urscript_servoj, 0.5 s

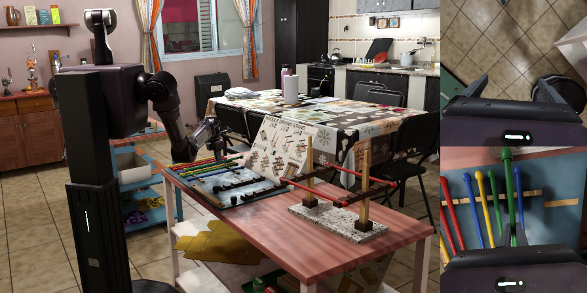R joints 16 5 -3 83 -3 -92 47, 562 -246 74, 13 -9 -99, -67 -75 -2, 11. L joints -2 -3 39 104 -5 -92 -35, 386 463 65, 13 8 -99, 0 -100 -9, 110. Torso joints 743. Base. Camera -1305 -993 725, 89 35 -27, 35 -93 -5
servoj([0.2873, 0.0809, -0.0600, 1.4548, -0.0555, -1.6080, 0.8270]) # right
rq_move(230) # right
servoj([-0.0289, -0.0470, 0.6818, 1.8180, -0.0817, -1.6117, -0.6033]) # left
rq_move(0) # left
set_torso([0.743])
set_base([0.000, 0.000, 0.0000])

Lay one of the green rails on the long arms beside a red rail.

servoj([0.1988, 0.1702, 0.0958, 1.7137, -0.0072, -1.6496, 0.8241]) # right
rq_move(255) # right
servoj([-0.0288, -0.0464, 0.6809, 1.8169, -0.0815, -1.6114, -0.6026]) # left
